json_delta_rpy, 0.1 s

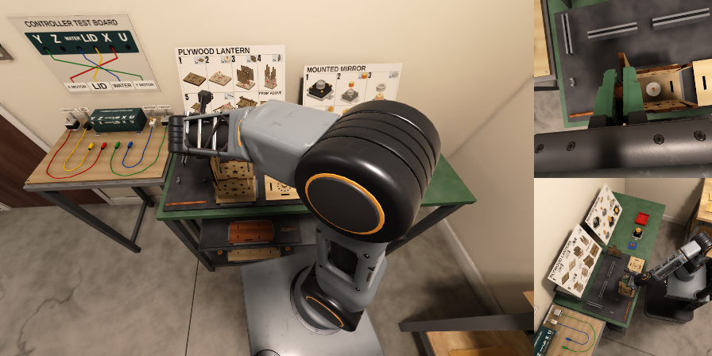R 479 225 264, 69 -10 -72, -14 -99 0, 6. Camera 12 152 679, 59 -12 -80, -20 -98 0

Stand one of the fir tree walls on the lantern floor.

{"arm": {"position": {"x": 0.0, "y": 0.0, "z": -10.2}, "grip": 0.00}}
